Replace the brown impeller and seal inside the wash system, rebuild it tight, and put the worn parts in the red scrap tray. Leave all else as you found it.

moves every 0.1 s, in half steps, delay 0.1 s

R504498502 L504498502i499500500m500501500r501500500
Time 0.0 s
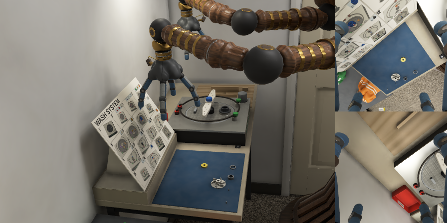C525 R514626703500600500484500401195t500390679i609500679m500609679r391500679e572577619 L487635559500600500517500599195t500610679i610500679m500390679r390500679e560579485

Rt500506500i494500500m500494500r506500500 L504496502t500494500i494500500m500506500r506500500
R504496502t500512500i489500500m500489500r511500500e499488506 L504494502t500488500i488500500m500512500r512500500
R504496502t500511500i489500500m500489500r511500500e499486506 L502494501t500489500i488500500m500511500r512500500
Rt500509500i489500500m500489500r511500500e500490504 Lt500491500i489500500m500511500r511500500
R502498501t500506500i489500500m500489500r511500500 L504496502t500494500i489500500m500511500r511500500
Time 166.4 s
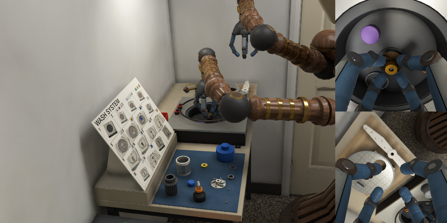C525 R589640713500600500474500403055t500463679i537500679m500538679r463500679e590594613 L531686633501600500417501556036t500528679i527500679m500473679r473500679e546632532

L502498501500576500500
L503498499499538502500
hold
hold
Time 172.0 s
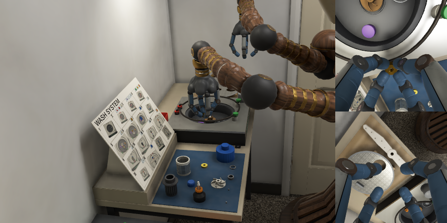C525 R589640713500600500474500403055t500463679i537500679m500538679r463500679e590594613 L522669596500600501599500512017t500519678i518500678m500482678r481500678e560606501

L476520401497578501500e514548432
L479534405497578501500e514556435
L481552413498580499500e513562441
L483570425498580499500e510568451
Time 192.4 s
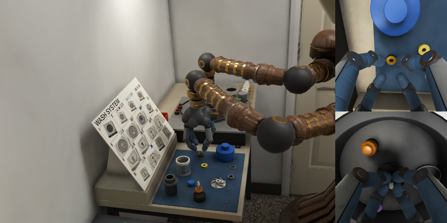C525 R531692633500600500552500414007t500487676i515501677m498513677r486498677e613626569 L514687564500600500553500415036t500527679i528500679m500472678r472500679e567630475

R504472502501500503500t500511493i478499486m502480487r521502486
R501446503m502479486r523502485
R498422504500500504500t500512492i476499484m502478485r524502484
R476416507502500505500t500513491m502477484
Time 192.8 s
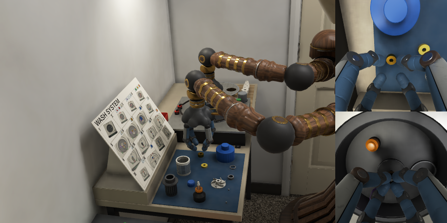C525 R531684633499600500551501414006t500487676i515501677m498513677r487498677e614623569 L514687564500600500553500415036t500527679i528500679m500472678r472500679e567630475

R438422510502500505500i474499482m502476483r525502482
R409442513502500505500t500514491i473499482r526502482
R394462516502502505500t500515490i472499481m502474481r527502481
R387478516501502507500
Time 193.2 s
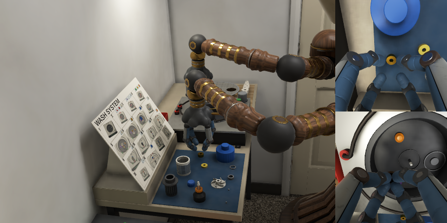C525 R516669635495600502551504414006t500487676i515501677m498513677r487498677e608616576 L514687564500600500553500415036t500527679i528500679m500472678r472500679e567630475

R384490517501500507500
R387498516500500509500
R386504518500500509500
R387512516500500509500
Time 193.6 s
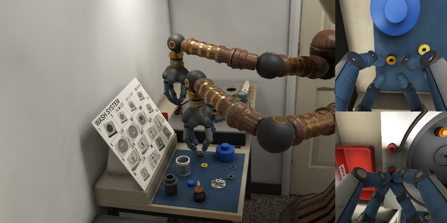C525 R490667638492600503550507414006t500487676i515501677m498513677r487498677e592617592 L514687564500600500553500415036t500527679i528500679m500472678r472500679e567630475

R392522515500500509500
R408532512497500510500
R431542511498500508500
R453546507498500508500
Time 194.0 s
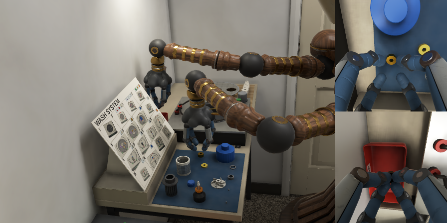C525 R470672641489599504550509414006t500487676i515501677m498513677r487498677e578622613 L514687564500600500553500415036t500527679i528500679m500472678r472500679e567630475

R476544503
R492532502
hold
hold
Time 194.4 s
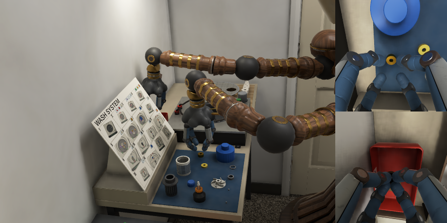C525 R462681641486599504550510414006t500487676i515501677m498513677r487498677e574627619 L514687564500600500553500415036t500527679i528500679m500472678r472500679e567630475

hold
hold
R502516501499502502500
R502532501
